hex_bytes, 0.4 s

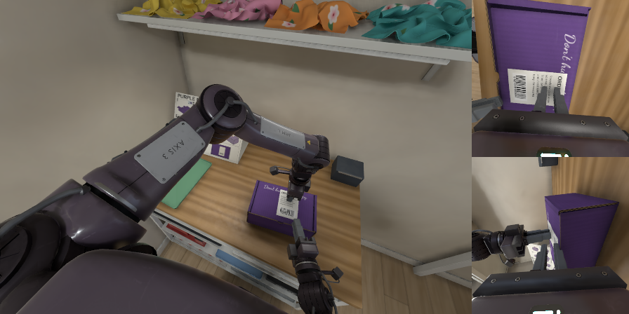R 210 610 238, 4 17 98, -5 98 -17, 12. L 213 618 351, 0 100 1, 31 0 95, 13. Base. Camera 730, 0 74 67, 100 0 0

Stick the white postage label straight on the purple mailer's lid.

BF070069080F801805A9480566C81B800800800E20800800800
